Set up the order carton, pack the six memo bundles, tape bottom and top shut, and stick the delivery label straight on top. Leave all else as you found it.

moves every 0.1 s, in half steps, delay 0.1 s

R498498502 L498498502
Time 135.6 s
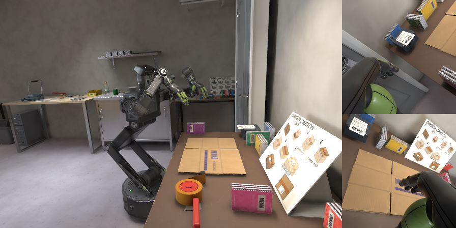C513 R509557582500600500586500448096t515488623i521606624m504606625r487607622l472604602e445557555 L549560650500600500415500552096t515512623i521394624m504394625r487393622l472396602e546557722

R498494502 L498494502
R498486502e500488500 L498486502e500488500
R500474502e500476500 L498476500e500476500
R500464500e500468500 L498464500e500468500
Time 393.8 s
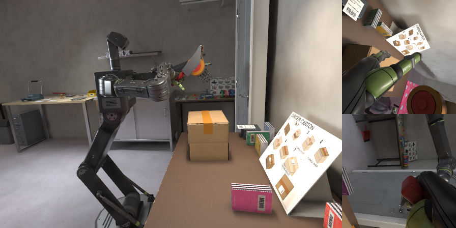C513 R518533581568571516489489599061t515464606i521541564m506539564r491534562l480542566e485520478 L550503610473487405437428528054t581426590i524362602m505352606r483358600l461376584e475513684

Lt442556496m500506499
Lt468529488r501503501l502500500
Lt490511492m500502500
Lt497505495
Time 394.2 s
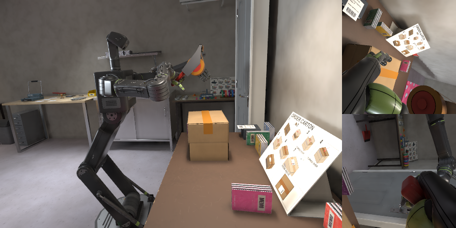C513 R518533581568571516489489599061t515464606i521541564m506539564r491534562l480542566e485520478 L550503610473487405436428528096t522529612i521370607m504369608r487368604l468375584e475513684

Lt498501497
L489494476t498498501i500502501m500501500r500504504l501502502
L476490440498498502500t499490507i500506504m500504502
L467486415496498501500t499497503i500502502m500501501
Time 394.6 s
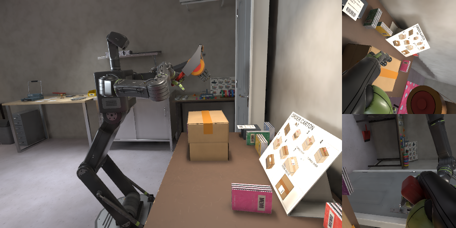C513 R518533581568571516488489599061t515464606i521541564m506539564r491534562l480542566e485520478 L550503609474487404436428528096t516536606i521370607m504370608r488369604l470376585e475513684

L468484413t500488508i500507504m500504502
L471486419498500500500t500499500i500501500m500500501e516488484
L474486426t500489506i500506504m500504502
L479488432t500503498i500498499m500499500
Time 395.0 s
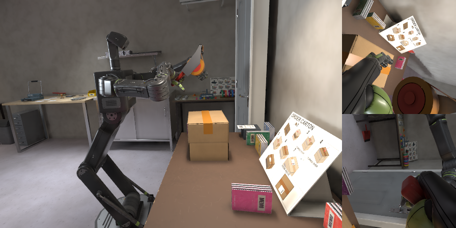C513 R518532581568571516489489599061t515464606i521541564m506539564r491534562l480542566e485520478 L544500590474484405437428529096t515526614i521377611m504373610r488373608l471380590e477513682

L480490441t500495504i500502502m500501501
L483488449t500509495i500496498m500499501
L484490455m500500501
L488494468
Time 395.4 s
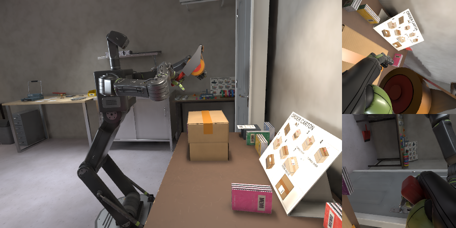C513 R518533581568571516489489599061t515464606i521541564m506539564r491534562l480542566e485520478 L540498577474484405437428529096t515525615i521377612m504374611r488373608l471380590e480510679

hold
hold
hold
hold
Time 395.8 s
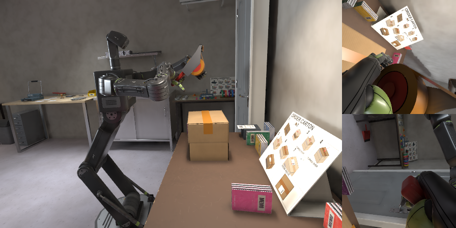C513 R518533581568571516489489599061t515464606i521541564m506539564r491534562l480542566e485520478 L539498573474484405437428529096t515532610i521374610m504373612r488373608l471380590e481509677

L496496499
hold
hold
L498498500
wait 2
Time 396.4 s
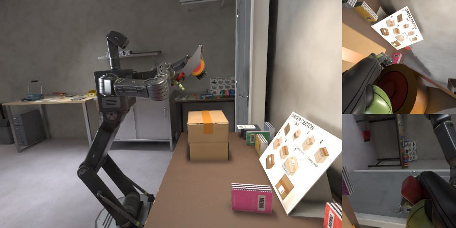C513 R518533581568571516489489599061t515464606i521541564m506539564r491534562l480542566e485520478 L539498573474484405437428529096t515532610i521374610m504373612r488373608l471380590e481509677

Lt500497502i500505504m500505504r500506504l501506505
Lt500495504
Li500505504m500505504r500505504l501505505
Li500505504m500505504r500504503l500506504
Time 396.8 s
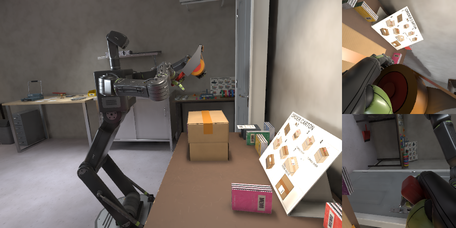C513 R518533581568571516489489599061t515464606i521541564m506539564r491534562l480542566e485520478 L539498573474484405437428529096t515530612i521377613m504377614r488377611l472386595e481509677

Lt500498501i500505503m500505503r500504503l499510507
Lt500498501i500505504m500505504r500505503l499505504
Lt500497502i500505504m500505504r500504503l500504503
Lt500496503i500504503m500505503r500504503l500503502
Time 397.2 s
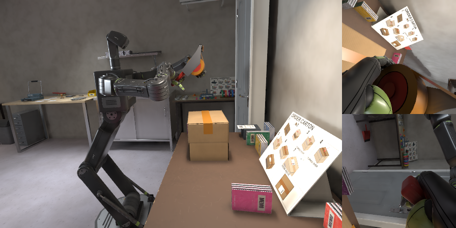C513 R518533581568571516489489599061t515464606i521541564m506539564r491534562l480542566e485520478 L539498573474484405437428529096t515526615i521383618m504383619r488383615l472395602e481509677

Lt500495503i500500499m500506504r500504503l500504502
Lt500495503m500506503r500505503l500503502
Lt500495503m500505503r500505503
Lt500496502m500506502r500505503l500499500
